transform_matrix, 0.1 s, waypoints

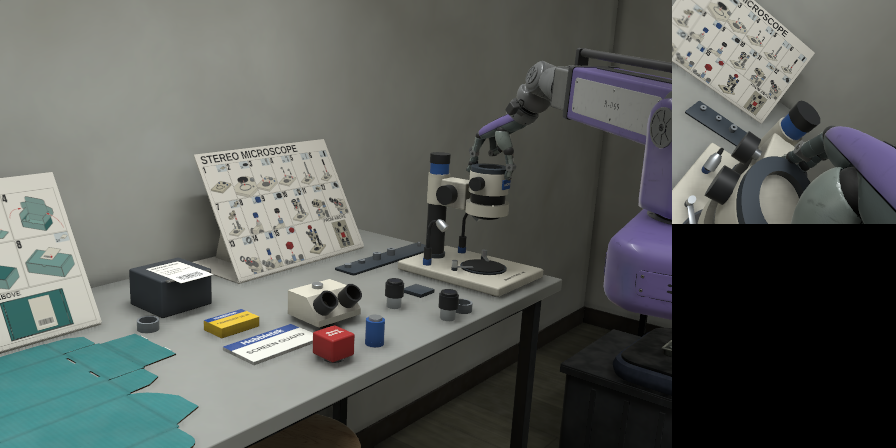R 528 -403 250, 1 0 -100, 96 -29 1, 80, tips 15 0 122, 24 96 121, 6 94 123, -8 29 64, -17 31 56. Base. Camera -48 1162 530, 51 -82 -24, -85 -53 3
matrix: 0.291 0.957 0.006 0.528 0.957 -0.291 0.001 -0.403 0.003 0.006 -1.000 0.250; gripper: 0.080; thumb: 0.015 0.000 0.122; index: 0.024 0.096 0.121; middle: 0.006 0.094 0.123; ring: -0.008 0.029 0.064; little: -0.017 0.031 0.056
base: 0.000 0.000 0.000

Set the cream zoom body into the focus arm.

matrix: 0.291 0.957 0.007 0.528 0.957 -0.291 0.000 -0.404 0.002 0.006 -1.000 0.236; gripper: 0.066; thumb: 0.016 0.030 0.120; index: 0.023 0.087 0.123; middle: 0.006 0.078 0.122; ring: -0.008 0.029 0.062; little: -0.016 0.031 0.058
base: 0.001 0.000 0.000
